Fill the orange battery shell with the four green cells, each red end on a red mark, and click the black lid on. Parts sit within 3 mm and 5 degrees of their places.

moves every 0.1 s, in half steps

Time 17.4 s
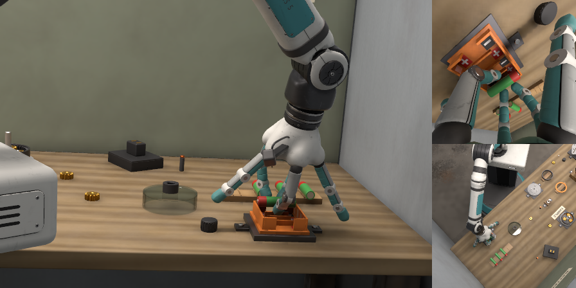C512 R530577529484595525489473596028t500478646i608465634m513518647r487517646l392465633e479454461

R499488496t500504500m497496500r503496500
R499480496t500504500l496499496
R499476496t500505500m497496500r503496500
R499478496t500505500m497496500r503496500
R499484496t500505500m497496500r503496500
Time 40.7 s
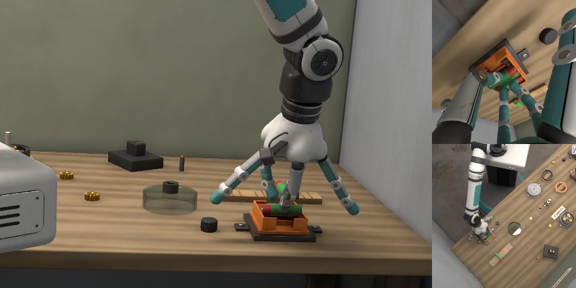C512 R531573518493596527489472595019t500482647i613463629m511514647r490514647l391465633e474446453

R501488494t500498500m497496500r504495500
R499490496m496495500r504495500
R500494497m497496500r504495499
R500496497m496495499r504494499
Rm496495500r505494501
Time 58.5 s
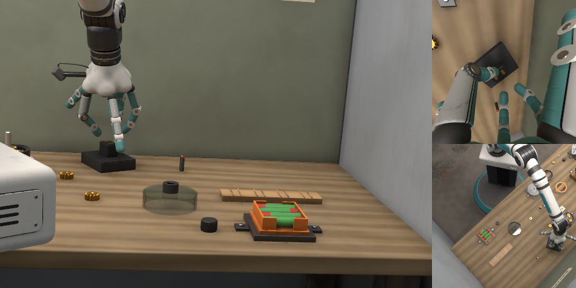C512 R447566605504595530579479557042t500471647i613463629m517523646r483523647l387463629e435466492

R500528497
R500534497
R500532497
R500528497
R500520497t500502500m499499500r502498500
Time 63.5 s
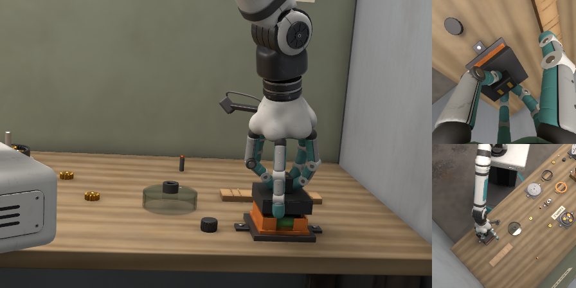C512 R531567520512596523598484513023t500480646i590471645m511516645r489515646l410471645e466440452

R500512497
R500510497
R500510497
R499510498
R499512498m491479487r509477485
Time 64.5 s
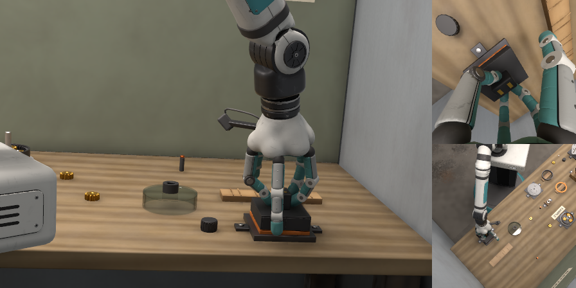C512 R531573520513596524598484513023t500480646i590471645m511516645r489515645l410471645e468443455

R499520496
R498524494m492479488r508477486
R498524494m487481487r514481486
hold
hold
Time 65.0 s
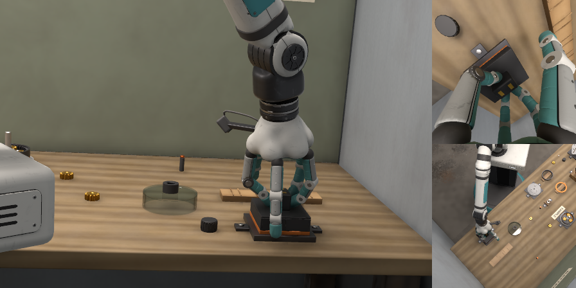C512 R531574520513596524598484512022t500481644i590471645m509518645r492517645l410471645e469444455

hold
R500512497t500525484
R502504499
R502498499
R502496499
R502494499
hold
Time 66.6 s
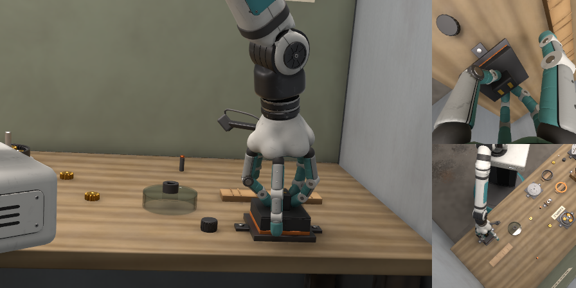C512 R531573520512596523598484513027t500478646i590471645m510519646r490518646l410471645e468443455

R499480496t500496500i501500499m504504500r496504500l499499499
R499466496t500497500i508498496m503502500r496503500l492497496
R496452495t500495501i510497494m505504501r495505501l490497495
R493442491499500498500t500492501i514495491m506505501r494506501l488496493
R483434481t500489501i513496491m507508501r493508501l487496491
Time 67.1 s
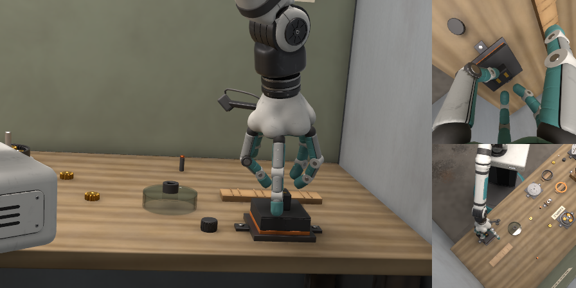C512 R530563519513596523598484513040t500471646i599468639m515523646r485523646l401468640e464439451

R474434472499500496500t500488501i511497492m508509501r492509501l488496491
R470444468501500494500t500488500i508498494m508509500r492509500l492497493
R471458469501500494500t500491500i505498496m507508500r494508500l495499496
R481474479t500495500r496505500l498499498
R490486487499500498500l496499496
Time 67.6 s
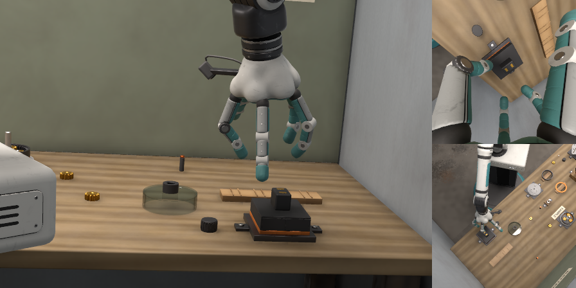C512 R523550512517596523597479513072t500455647i612464630m526535647r475535647l389464631e453431441

Rl498499498
Ri501500499
R499498498l498499498
Rl499500499
hold
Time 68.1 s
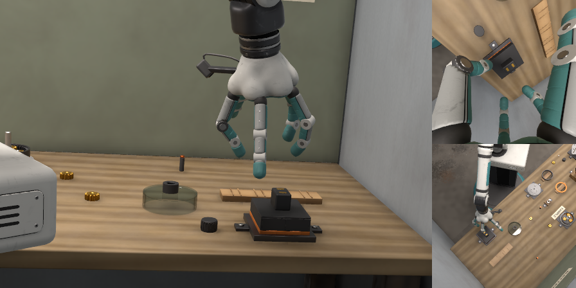C512 R523550512517596523597479513074t500455647i613463629m526536647r474536647l387463629e452430441

hold
hold
hold
hold
hold
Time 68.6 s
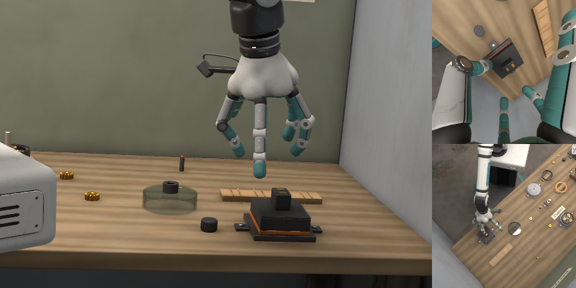C512 R523550512517596523597479513074t500455647i613463629m526536647r474536647l387464629e452430441

done
